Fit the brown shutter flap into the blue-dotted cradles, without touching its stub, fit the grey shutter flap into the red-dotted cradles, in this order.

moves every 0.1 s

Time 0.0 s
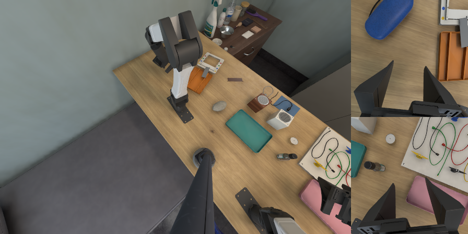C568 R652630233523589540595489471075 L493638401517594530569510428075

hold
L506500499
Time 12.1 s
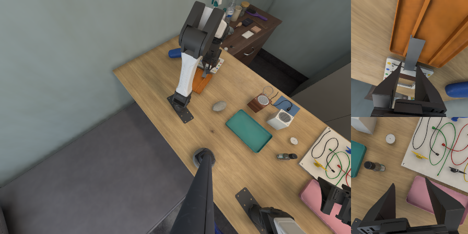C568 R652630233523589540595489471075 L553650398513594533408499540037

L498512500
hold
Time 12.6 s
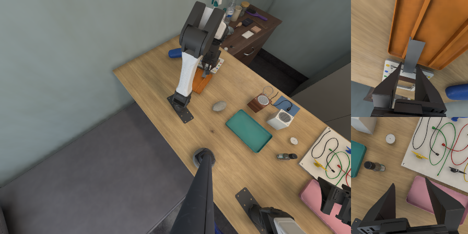C568 R652630233523589540595489471075 L553651398512594532408498540037

L500502499500500500494
L501499499501500500487
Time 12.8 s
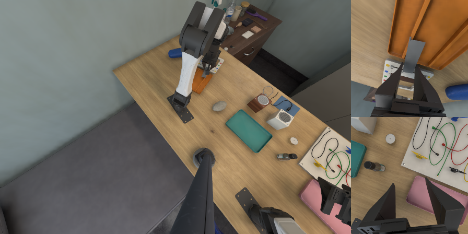C568 R652630233523589540595489471075 L553651398512594532409498540027

L500498499
L500498499
L500494500501500499500
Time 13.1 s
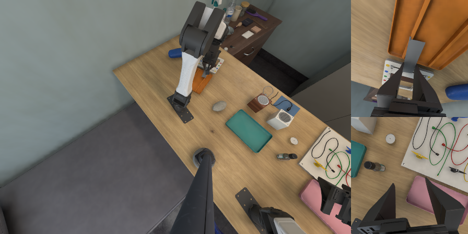C568 R652630233523589540595489471075 L553651398513594532409498540027

L500489501501500498495
L500483500
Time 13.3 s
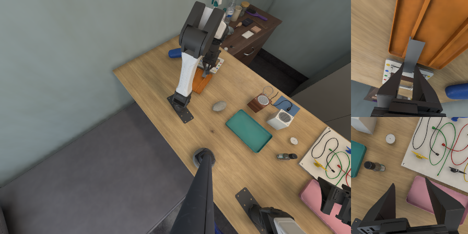C568 R652630233523589540595489471075 L553650397513594532408499540027

L500480500
L501480502
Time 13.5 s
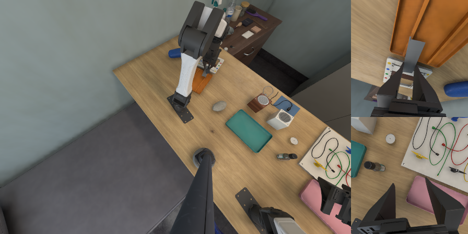C568 R652630233523589540595489471075 L553647397513594532408499540027

L501483502
L501488502
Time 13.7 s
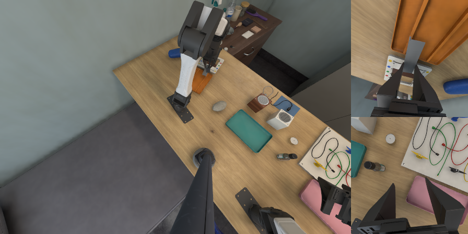C568 R652630233523589540595489471075 L553646397513594532408499540027

hold
hold
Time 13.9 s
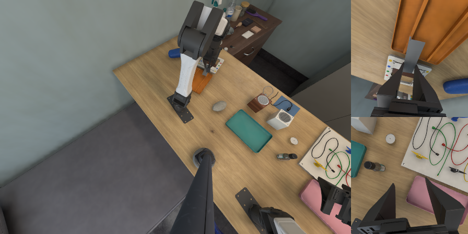C568 R652630233523589540595489471075 L553645397513594532408499540027

L506496505501509501500
L511499508500518503500
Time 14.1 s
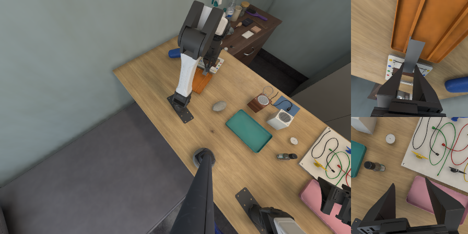C568 R652630233523589540595489471075 L554645398514594532412498547027

L515499516500530506500
L519500519501541507500
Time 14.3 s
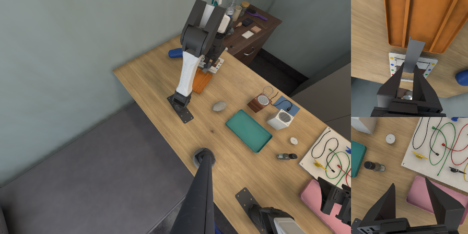C568 R652630233523589540595489471075 L557645402517594530424493564027

L521499523502550508500
L521498524504555508500
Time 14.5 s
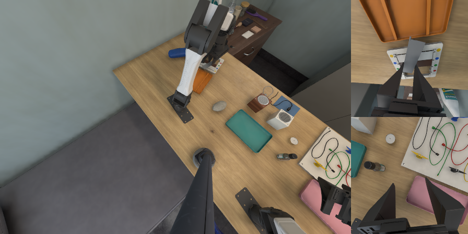C568 R652630233523589540595489471075 L561644407522594526451488586027

L519497527505557507500
L518497527507557506500
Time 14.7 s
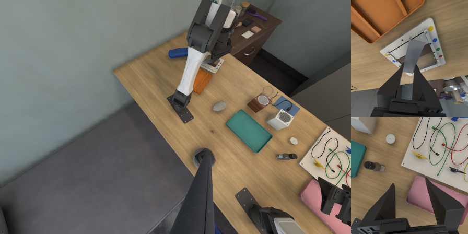C568 R652630233523589540595489471075 L564643412527594521488482598027

L518499525508554505500
L517501523508549503500
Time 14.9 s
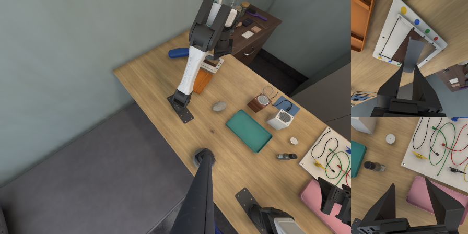C568 R652630233523589540595489471075 L568643417531594517524475594027

L515505521506538502500
L512507519505527501500
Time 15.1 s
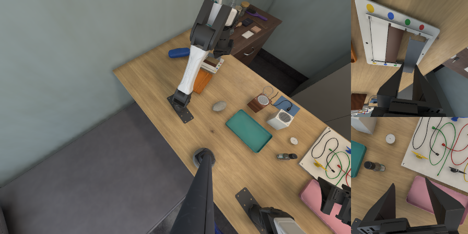C568 R652630233523589540595489471075 L571644421534593514546471584027

L507509513503515500500
L503509507
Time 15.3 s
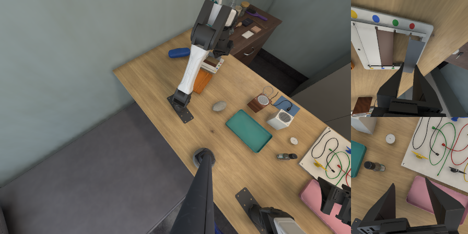C568 R652630233523589540595489471075 L572645423534593512553470579027

hold
hold
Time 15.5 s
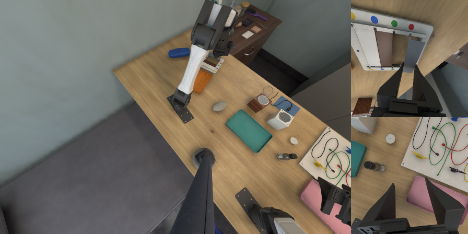C568 R652630233523589540595489471075 L572645423534593512553470579027

hold
L505506502499501499500
L508509500499502499500
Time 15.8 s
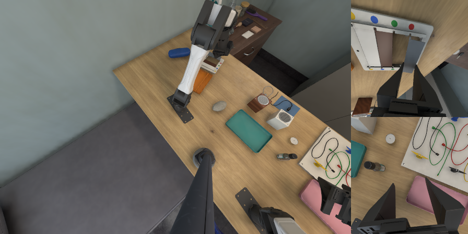C568 R652630233523589540595489471075 L572646423534593512553470579027

L506512499
L504512499499501500500
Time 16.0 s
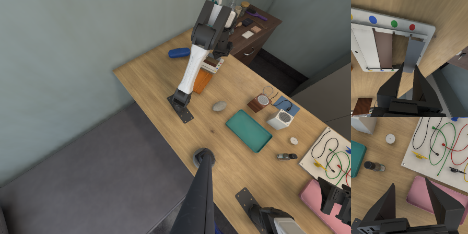C568 R652630233523589540595489471075 L573647423535593511553470579027

L503513497
L503511497
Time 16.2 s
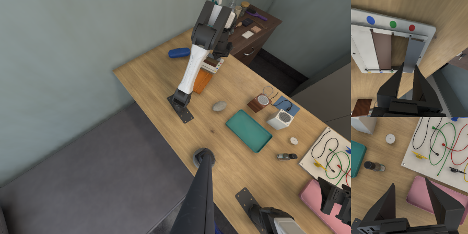C568 R652630233523589540595489471075 L573649423534593511553471579027

L503509498
L502510498
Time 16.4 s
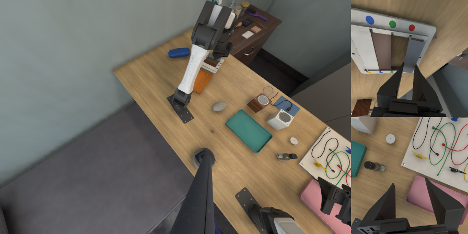C568 R652630233523589540595489471075 L573649423534593511553471579027

L502511497
L503511497
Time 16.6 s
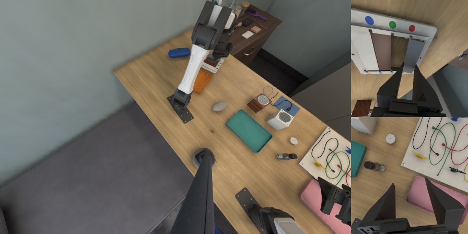C568 R652630233523589540595489471075 L573649423534593511553471579027

L503511498
L502511498
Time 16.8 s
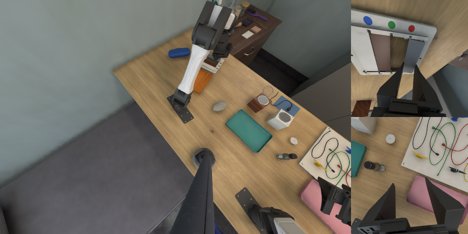C568 R652630233523589540595489471075 L573650423535593511553471579027

hold
hold
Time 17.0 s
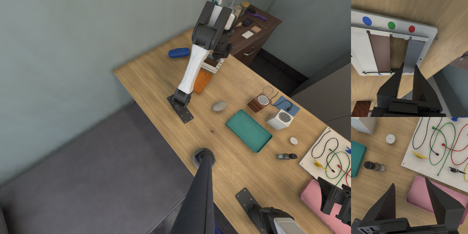C568 R652630233523589540595489471075 L573650423534593511553471579027

hold
L501502499500501500500
L500497500501500499510
L500496500501500499505
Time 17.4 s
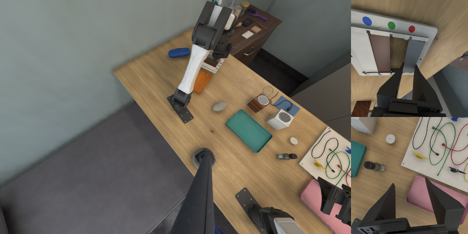C568 R652630233523589540595489471075 L573650423534593511553471579034

hold
hold
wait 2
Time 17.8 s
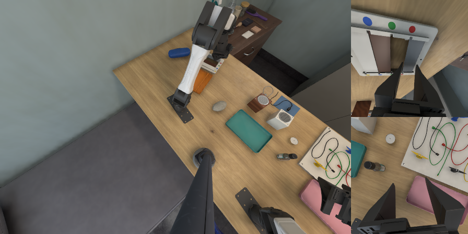C568 R652630233523589540595489471075 L573650423534593511553471579032

L497487500
L492477498502500499506
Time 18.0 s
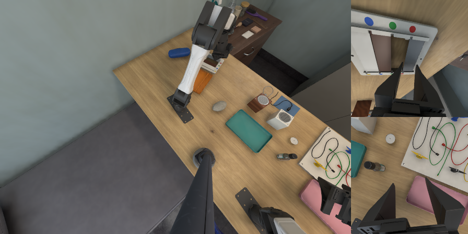C568 R652630233523589540595489471075 L572649423534593511553471580034

L488466490503499501500
L484458483506498503510
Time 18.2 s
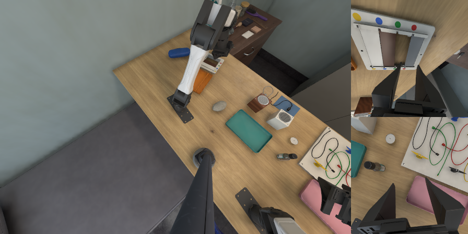C568 R652630233523589540595489471075 L571644422534593512553470579038

L480456475510495505500
L482460469513494506511
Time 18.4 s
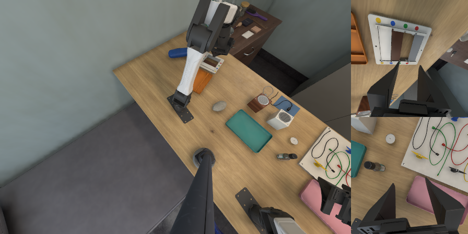C568 R652630233523589540595489471075 L566633416530593522551465579058

L487469470514494506500
L490476478513494505511
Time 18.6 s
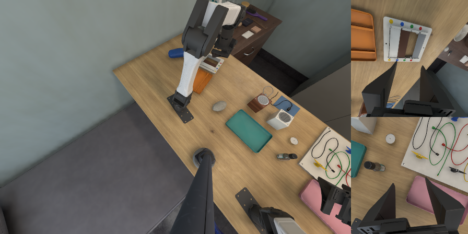C568 R652630233523589540595489471075 L564628411525592531550461577069

L493484488510495503500
L497488495507497501500
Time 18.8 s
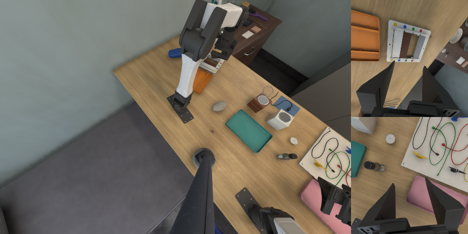C568 R652630233523589540595489471075 L563626409521591536549458576070

hold
L501494499503499498500
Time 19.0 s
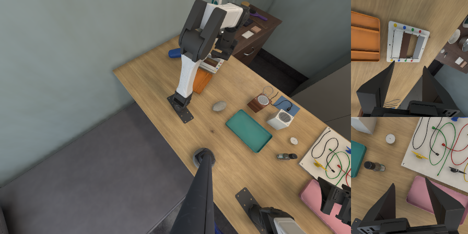C568 R652630233523589540595489471075 L563625408521591537549458576070

hold
hold
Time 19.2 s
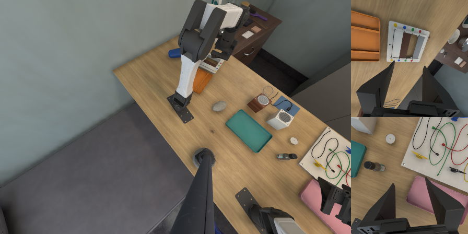C568 R652630233523589540595489471075 L563625408521590537549457576070

hold
hold
